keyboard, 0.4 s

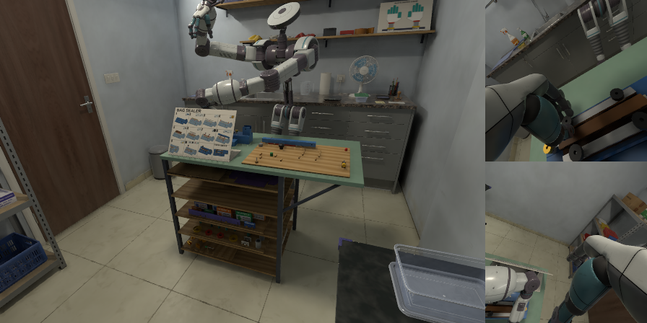R -244 -99 1715, 0 100 0, -63 0 -78, 119, tips 21 -14 152, 30 130 154, 6 130 155. L -220 481 1697, -2 100 1, -29 0 -96, 15, tips 22 -41 153, 34 -76 155, 8 -76 154. Base. Camera 1395, -2 41 91, 100 4 0

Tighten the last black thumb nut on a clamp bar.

L> a1 e35 x14 thumb 0 1 1 index 1 1 -1
